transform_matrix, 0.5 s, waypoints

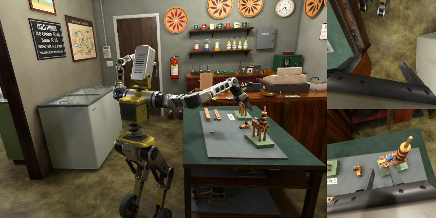R 206 -723 230, 31 -51 -80, -86 -51 0, 41. L 448 191 368, 0 0 -100, 0 100 0, 110. Base. Camera -1118 -907 635, 81 50 -30, 52 -86 -5
right matrix: 0.411 -0.858 0.307 0.206 -0.687 -0.513 -0.514 -0.723 0.599 0.000 -0.801 0.230; gripper: 0.041
left matrix: -1.000 0.000 0.000 0.448 0.000 1.000 0.000 0.191 0.000 0.000 -1.000 0.368; gripper: 0.110
base: 0.000 0.000 0.000

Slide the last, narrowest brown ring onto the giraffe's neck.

right matrix: 0.429 -0.855 0.291 0.320 -0.713 -0.518 -0.473 -0.589 0.555 -0.004 -0.832 0.151; gripper: 0.044
